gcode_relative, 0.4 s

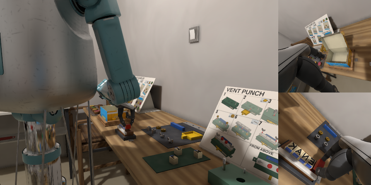R 377 -170 76, 3 -3 -100, 70 -71 5, 11, tips 15 29 124, 15 63 125, 6 45 63. L 404 68 342, 0 0 -100, -100 0 0, 96, tips 15 12 123, 21 -106 124, 4 -106 125. Base. Camera -504 -581 370, 92 36 -14, 36 -93 -2

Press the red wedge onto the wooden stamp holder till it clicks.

T1 G91 G1 X-0.9 Y0.7 Z-10.7 A-3.2 B-3.0 C-0.4 S0.0
